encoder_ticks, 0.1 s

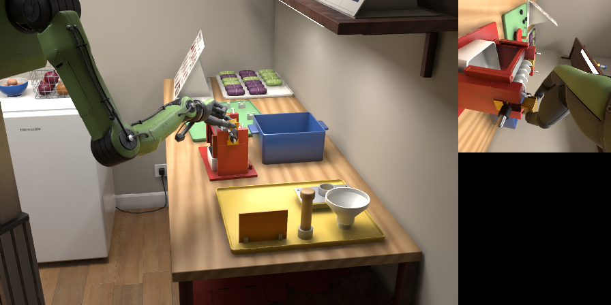R joints -7 28 103 -25 -38, 546 -360 194, 63 -62 -47, 74 66 12, 11, tips 15 30 124, 15 66 125, 6 45 63, -10 43 55. Torso joints 907. Base. Camera -755 -1142 763, 78 47 -40, 52 -86 -1
1973,2368,3216,1762,1621,11,15,30,124,15,66,125,6,45,63,-10,43,55,907,0,0,2048

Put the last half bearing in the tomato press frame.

1969,2361,3212,1770,1615,0,17,47,118,18,48,119,6,45,62,-10,43,55,907,0,0,2048
